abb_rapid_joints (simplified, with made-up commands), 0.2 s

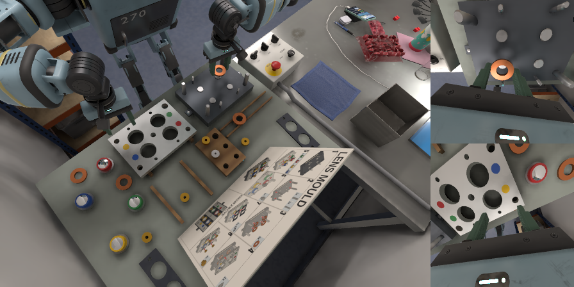R joints 126 62 -91 124 -90 90 -112, 439 -276 97, 10 -1 -100, -10 -100 0, 63. L joints 115 35 -82 122 90 -97 82, 405 115 76, 0 1 -100, -9 -100 -1, 46. Torso joints 386. Base. Camera 837 -252 712, -29 27 -92, 57 82 6
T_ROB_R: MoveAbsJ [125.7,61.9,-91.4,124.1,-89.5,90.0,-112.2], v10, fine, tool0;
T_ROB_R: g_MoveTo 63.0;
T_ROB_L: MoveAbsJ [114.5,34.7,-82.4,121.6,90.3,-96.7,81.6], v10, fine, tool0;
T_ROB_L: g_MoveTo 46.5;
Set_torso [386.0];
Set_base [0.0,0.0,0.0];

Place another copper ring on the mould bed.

T_ROB_R: MoveAbsJ [125.7,68.9,-93.3,118.7,-89.2,89.7,-124.8], v400, fine, tool0;
T_ROB_L: MoveAbsJ [112.8,34.5,-83.6,122.0,88.1,-95.5,82.0], v80, fine, tool0;
T_ROB_L: g_MoveTo 38.4;
Set_base [0.1,-0.1,0.0];
